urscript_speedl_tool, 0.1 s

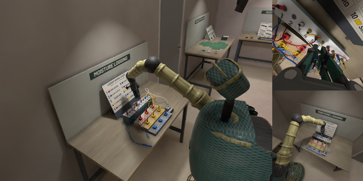R -29 956 1472, 25 97 -6, 16 2 99, 11. Base. Camera 1166, -2 52 86, 100 5 0

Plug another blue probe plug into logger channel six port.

speedl(in_tool([0.049, 0.042, 0.106, -0.04, -0.48, -0.21]), a=5)
rq_move(255)
set_base([0.000, 0.000, 0.00])
